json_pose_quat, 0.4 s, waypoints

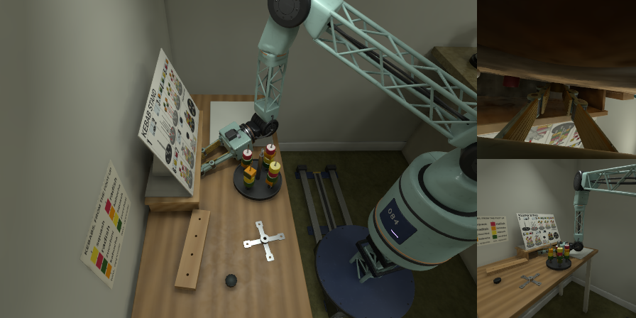R 778 -382 25, 93 29 -24, -30 95 0, 34. Base. Camera 821 286 874, -20 -61 -77, -96 26 5
{"arm": {"position": [0.778, -0.382, 0.025], "rotation": [0.611, -0.119, 0.778, 0.092], "gripper": 0.034}, "base": [0.000, 0.000, 0.000]}

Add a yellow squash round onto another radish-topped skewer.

{"arm": {"position": [0.775, -0.383, 0.026], "rotation": [0.611, -0.118, 0.778, 0.091], "gripper": 0.000}}
